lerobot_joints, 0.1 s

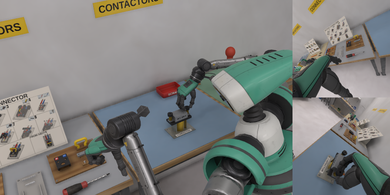R joints 150 73 -120 121 -64 57 162, 478 -183 117, 1 0 -100, 50 87 1, 22, tips 15 27 124, 24 64 125, 7 64 125, -10 40 66, -22 39 60. L joints -54 85 125 108 97 -105 15, 390 445 300, 0 0 -100, -100 0 0, 96, tips 15 12 123, 23 -106 124, 6 -106 125, -10 -40 66, -21 -39 60. Torso joints 120. Base. Camera -111 856 896, 54 -67 -51, -81 -58 -9
{"right_j1.pos": 150.3, "right_j2.pos": 73.0, "right_j3.pos": -120.3, "right_j4.pos": 120.9, "right_j5.pos": -64.2, "right_j6.pos": 57.4, "right_j7.pos": 162.4, "right_grip.pos": 23, "right_thumb_x.pos": 14.7, "right_thumb_y.pos": 26.7, "right_thumb_z.pos": 124.4, "right_index_x.pos": 23.7, "right_index_y.pos": 63.8, "right_index_z.pos": 125.2, "right_middle_x.pos": 6.5, "right_middle_y.pos": 64.0, "right_middle_z.pos": 125.1, "right_ring_x.pos": -9.9, "right_ring_y.pos": 40.4, "right_ring_z.pos": 65.8, "right_little_x.pos": -21.7, "right_little_y.pos": 39.4, "right_little_z.pos": 59.9, "left_j1.pos": -54.0, "left_j2.pos": 85.5, "left_j3.pos": 125.0, "left_j4.pos": 108.4, "left_j5.pos": 96.8, "left_j6.pos": -105.3, "left_j7.pos": 15.3, "left_grip.pos": 100, "left_thumb_x.pos": 15.1, "left_thumb_y.pos": 12.3, "left_thumb_z.pos": 123.0, "left_index_x.pos": 23.3, "left_index_y.pos": -105.5, "left_index_z.pos": 124.3, "left_middle_x.pos": 5.9, "left_middle_y.pos": -106.2, "left_middle_z.pos": 125.3, "left_ring_x.pos": -9.6, "left_ring_y.pos": -40.1, "left_ring_z.pos": 65.9, "left_little_x.pos": -21.4, "left_little_y.pos": -38.5, "left_little_z.pos": 59.8, "t1.pos": 119.6, "forward.pos": 0.0, "left.pos": 0.0, "turn_left.pos": 0.0}

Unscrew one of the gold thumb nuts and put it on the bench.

{"right_j1.pos": 150.2, "right_j2.pos": 72.8, "right_j3.pos": -120.3, "right_j4.pos": 120.7, "right_j5.pos": -64.0, "right_j6.pos": 57.5, "right_j7.pos": 162.2, "right_grip.pos": 7, "right_thumb_x.pos": 15.7, "right_thumb_y.pos": 35.7, "right_thumb_z.pos": 122.4, "right_index_x.pos": 23.7, "right_index_y.pos": 61.8, "right_index_z.pos": 124.2, "right_middle_x.pos": 6.5, "right_middle_y.pos": 63.0, "right_middle_z.pos": 124.1, "right_ring_x.pos": -9.9, "right_ring_y.pos": 40.4, "right_ring_z.pos": 65.6, "right_little_x.pos": -21.3, "right_little_y.pos": 39.6, "right_little_z.pos": 59.5, "left_j1.pos": -54.0, "left_j2.pos": 85.5, "left_j3.pos": 125.0, "left_j4.pos": 108.4, "left_j5.pos": 96.8, "left_j6.pos": -105.3, "left_j7.pos": 15.3, "left_grip.pos": 100, "left_thumb_x.pos": 15.1, "left_thumb_y.pos": 12.0, "left_thumb_z.pos": 123.1, "left_index_x.pos": 23.1, "left_index_y.pos": -105.7, "left_index_z.pos": 124.2, "left_middle_x.pos": 6.0, "left_middle_y.pos": -106.2, "left_middle_z.pos": 125.3, "left_ring_x.pos": -9.5, "left_ring_y.pos": -40.3, "left_ring_z.pos": 66.5, "left_little_x.pos": -20.6, "left_little_y.pos": -38.8, "left_little_z.pos": 59.5, "t1.pos": 119.5, "forward.pos": 0.0, "left.pos": 0.0, "turn_left.pos": 0.0}
